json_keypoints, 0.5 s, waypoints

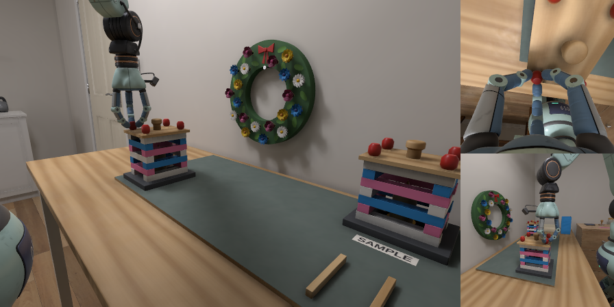R 351 200 181, 1 0 -100, -32 -95 -1, 18, tips 0 -18 147, 15 8 147, -14 8 147. Base. Camera 53 -525 283, 67 70 -25, 73 -69 1
{"arm": {"points": [350.3, 199.7, 301.0, 357.3, 218.2, 181.2, 345.0, 182.1, 180.9], "thumb": [0.0, -17.7, 146.6], "index": [14.9, 8.4, 146.5], "middle": [-14.3, 8.3, 146.9]}, "base": [0.0, 0.0, 0.000]}

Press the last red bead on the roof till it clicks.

{"arm": {"points": [300.8, 171.4, 379.9, 314.7, 209.6, 260.3, 289.0, 134.4, 259.6], "thumb": [0.0, -38.3, 146.3], "index": [32.9, 19.3, 146.3], "middle": [-33.4, 19.3, 146.1]}, "base": [-0.1, -0.2, 0.000]}
